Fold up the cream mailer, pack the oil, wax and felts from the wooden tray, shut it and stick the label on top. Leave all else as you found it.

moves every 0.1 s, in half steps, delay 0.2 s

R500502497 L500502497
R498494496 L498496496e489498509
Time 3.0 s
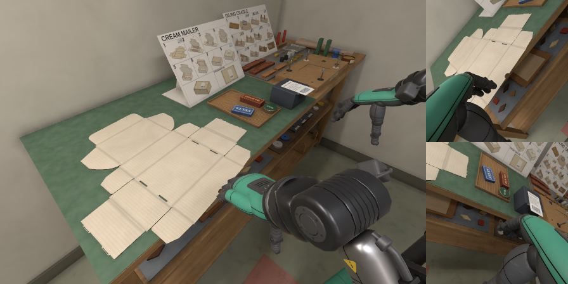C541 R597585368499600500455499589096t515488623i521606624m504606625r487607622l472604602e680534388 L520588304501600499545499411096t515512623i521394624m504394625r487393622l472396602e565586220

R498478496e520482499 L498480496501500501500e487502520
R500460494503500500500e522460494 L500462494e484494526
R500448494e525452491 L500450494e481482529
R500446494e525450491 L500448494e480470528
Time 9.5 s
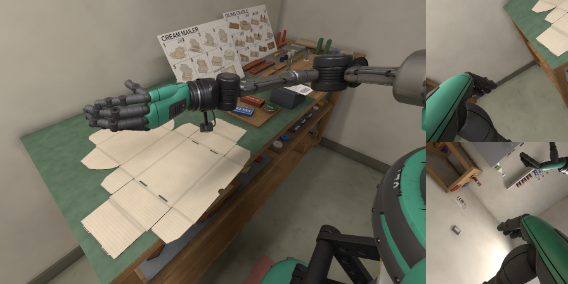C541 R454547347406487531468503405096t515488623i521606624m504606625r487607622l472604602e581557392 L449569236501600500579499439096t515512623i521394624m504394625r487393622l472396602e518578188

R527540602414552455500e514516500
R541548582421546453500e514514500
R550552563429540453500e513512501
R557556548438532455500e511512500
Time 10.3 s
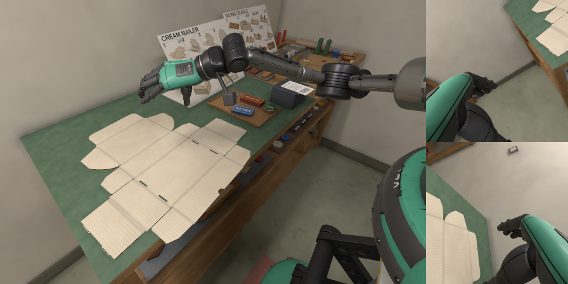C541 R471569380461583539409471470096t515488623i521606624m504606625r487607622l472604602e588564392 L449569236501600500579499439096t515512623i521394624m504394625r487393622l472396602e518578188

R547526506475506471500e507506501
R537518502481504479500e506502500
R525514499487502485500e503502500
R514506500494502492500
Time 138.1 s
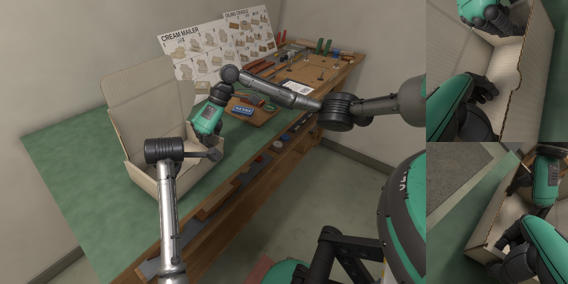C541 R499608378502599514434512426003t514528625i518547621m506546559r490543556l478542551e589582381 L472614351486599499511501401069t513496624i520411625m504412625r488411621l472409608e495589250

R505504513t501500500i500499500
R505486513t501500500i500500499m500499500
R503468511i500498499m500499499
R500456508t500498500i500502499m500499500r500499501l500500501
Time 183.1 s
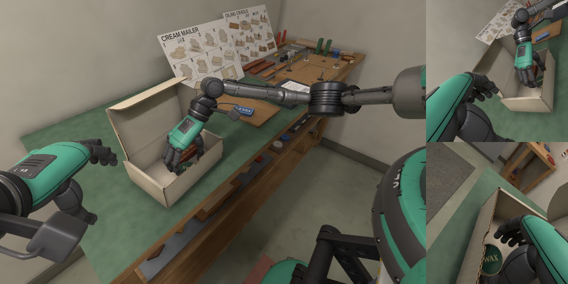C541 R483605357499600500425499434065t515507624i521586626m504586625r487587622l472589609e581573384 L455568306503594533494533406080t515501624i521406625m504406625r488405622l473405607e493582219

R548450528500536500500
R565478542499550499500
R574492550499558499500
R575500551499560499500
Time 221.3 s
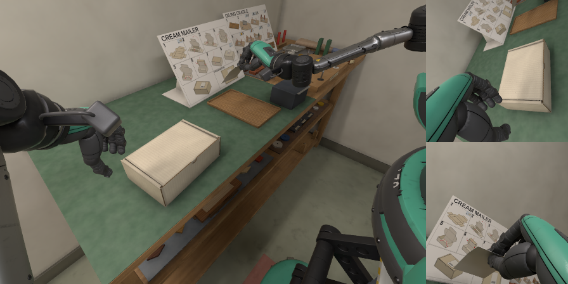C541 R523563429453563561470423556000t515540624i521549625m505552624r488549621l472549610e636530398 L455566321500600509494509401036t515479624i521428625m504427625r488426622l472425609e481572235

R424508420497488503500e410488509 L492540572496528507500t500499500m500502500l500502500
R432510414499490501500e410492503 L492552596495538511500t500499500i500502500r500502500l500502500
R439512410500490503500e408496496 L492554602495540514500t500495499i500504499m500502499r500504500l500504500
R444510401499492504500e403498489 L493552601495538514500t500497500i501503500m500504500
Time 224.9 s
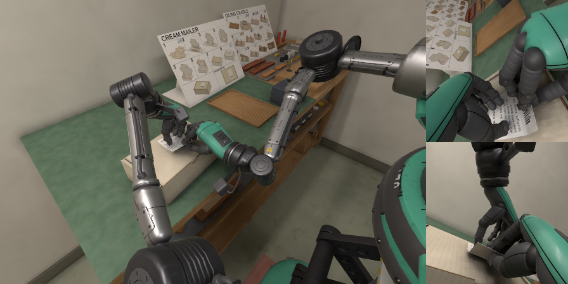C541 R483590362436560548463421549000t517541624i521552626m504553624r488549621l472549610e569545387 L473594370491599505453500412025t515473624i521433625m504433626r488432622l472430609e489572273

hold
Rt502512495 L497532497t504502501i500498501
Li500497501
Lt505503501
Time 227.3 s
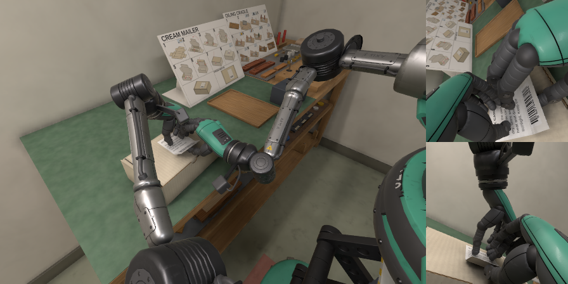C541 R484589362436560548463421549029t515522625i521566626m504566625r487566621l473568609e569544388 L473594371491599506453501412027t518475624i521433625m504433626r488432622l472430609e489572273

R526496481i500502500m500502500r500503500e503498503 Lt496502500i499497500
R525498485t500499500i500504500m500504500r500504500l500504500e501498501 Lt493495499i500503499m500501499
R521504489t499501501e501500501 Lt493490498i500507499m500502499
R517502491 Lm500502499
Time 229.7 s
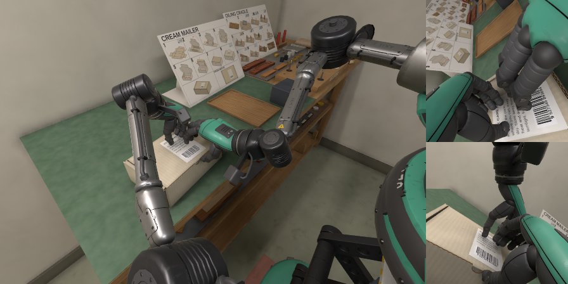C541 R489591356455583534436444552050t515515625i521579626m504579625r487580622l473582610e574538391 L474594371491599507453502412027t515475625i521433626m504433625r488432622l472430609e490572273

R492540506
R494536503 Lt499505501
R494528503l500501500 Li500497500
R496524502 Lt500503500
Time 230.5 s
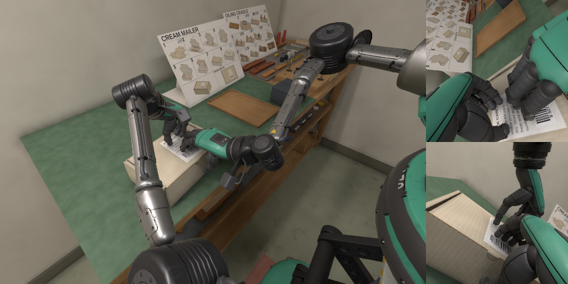C541 R488600356459586531432448552070t515505625i521590626m504591625r487588622l473591609e574541391 L474594371491599506453501412030t514478624i521431625m504433625r488432622l472430609e490572273

R517514488i499496500m500491500 L475534509t499498501
R517514488i499495500m500490500 L475534509t496497500i500499501
R514514491i500495500m500489500 L476536511t494497500
R507514496i500495500m500489500 L480536509t492497500
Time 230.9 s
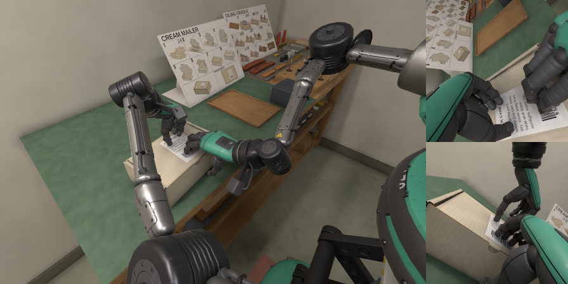C541 R492600354459586531432448552072t514505625i521591625m504594625r487588622l473591609e574541391 L472594372491599505453500412030t521477625i521432625m504433625r488432622l472430609e490570275

Ri500495500m500488499 Lt491496500i499498501
Rm500487499 Lt491496499
Rm500487499 Lt492496499i499497501
Rm500487499 Lt494497499
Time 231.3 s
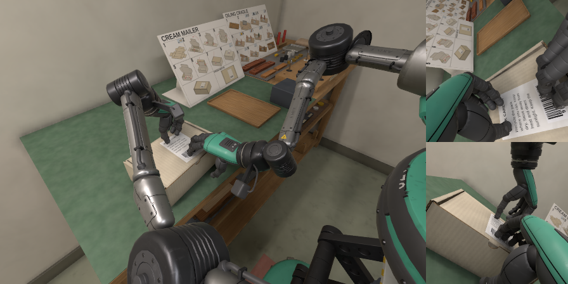C541 R493600353459585532432448552070t514505625i521589625m504592625r487588622l473591609e574542391 L471594373491599505453500412027t517475625i521434626m504433625r488432622l472430609e490568277

Ri500496501m500486500 Lt497498499i499495501
R500512503m500486500 L489530498i500494501
R499492504m500486499 L489508495t500500499i500493501
R500470511m500486499e516474512 L487484488497496500500t501503500i500491501m500497500r500497500l500497500
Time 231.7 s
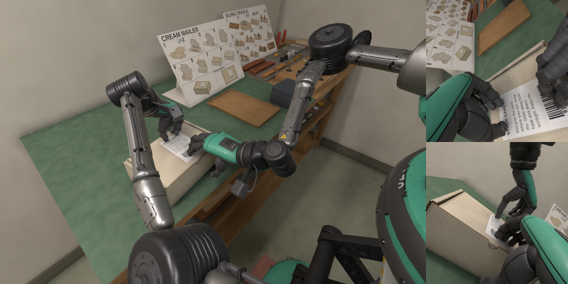C541 R493600353459585532432448552069t514505625i521588625m504591625r487588622l473591609e574542391 L471594373491599507453502412023t511472624i520435625m504433625r488432622l472430609e490569277

R503456535496500496500i500500499e536460523 L482468461503490497500t503505501i500491501r500496500l500496500
R508448562i500503500m500505501e560454532 L482454431508484494500t504505501i500497500m500497500
R513448583497500497500m500510501e579454536 L478456403512478493500t503507500i500498499m500495500r500495500l501494500
R513448594496500496500i500502500m500510500 L474456393514476491500t501504500i500502499m500497500r500498500l501497500
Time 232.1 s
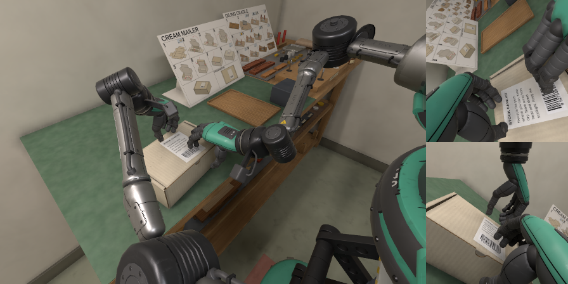C541 R493594358461587530431451553061t514505625i521585625m504577625r487588622l473591609e577538393 L467590368493600507457503410033t513475624i521425626m504430625r488429622l472427609e488569274

R512452601497500494500 L472462389512476490500t500507500i500496500m500493500r500493500l500493500
R510450603498500496500 L471460391511476488500t500503500i500498500m500497500r500497500l500497500
R512452601498500496500e585474511 L472460389511474488500t500507500i500493500m500493500r500492500l500494500e500510398
R515450601496500496500e579476506 L471460388514474488500t500502500i500498500m500498500r500498500l500499500
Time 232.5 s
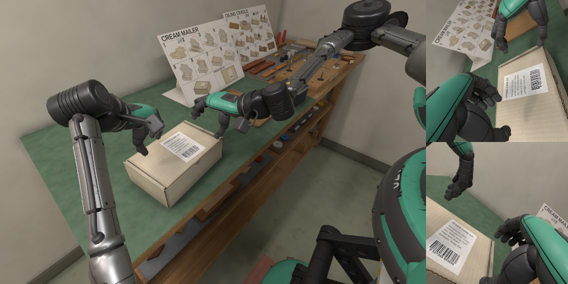C541 R496583377463589528429454554068t515505625i521588625m504588625r487588622l473591609e595530400 L462581347496599515473514405043t515482624i521424625m504424625r488423622l472421610e485576254

R513450600e568478501 L471460388514476488500t500507500i500494500m500494500r500494500l500496500
R512456593497502497500e555484500 L474464399511478488500t501509500i500492500m500492500r500492500l500492499
R506472558e531490499 L482478437505486494500
R502494521e508500500 L492496476
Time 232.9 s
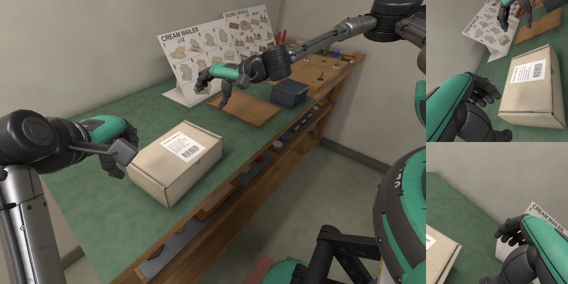C541 R499572397465590526428457554068t515505625i521588625m504588625r487588622l473591609e612526401 L457572325500597524492524403055t514488624i521418625m504418625r488417622l472416610e486578233

hold
hold
hold
hold
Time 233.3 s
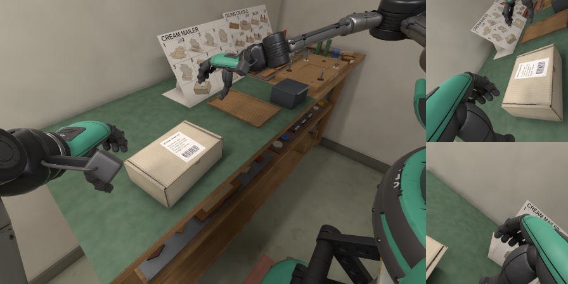C541 R500570402466591525428458555068t515505625i521588625m504588625r487588622l473591609e615525401 L455570320501597526496526403067t515494624i521412625m504412625r488412622l472410609e487579227

R503502497
R506502497
L500504500
hold
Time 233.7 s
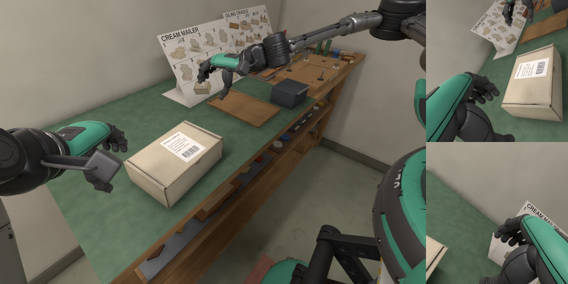C541 R500569402466591525428458555068t515505625i521588625m504588625r487588622l473591609e615525401 L455570320501597526496526403067t515494624i521412625m504412625r488412622l472410609e487578227

hold
hold
hold
R500502500
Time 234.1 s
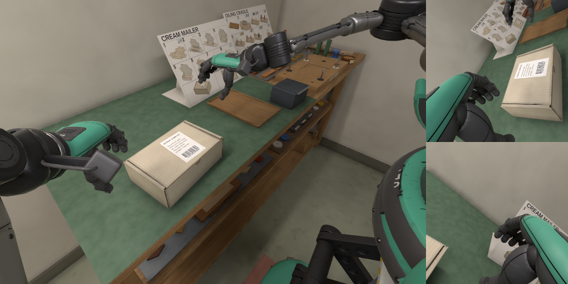C541 R501569402466591525428458555068t515505625i521588625m504588625r487588622l473591609e616525401 L455570320501597526496526403067t515494624i521412625m504412625r488412622l472410609e487578227

hold
hold
hold
hold
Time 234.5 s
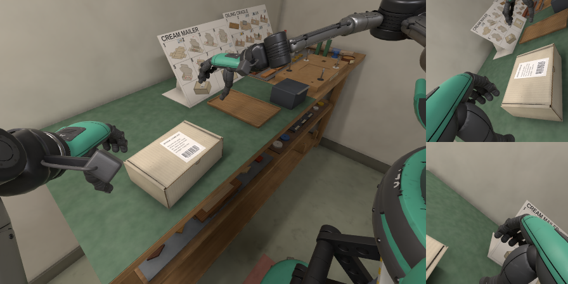C541 R501569402466591525428458555068t515505625i521588625m504588625r487588622l473591609e616525401 L455570320501597526496526403067t515494624i521412625m504412625r488412622l472410609e487578227

done
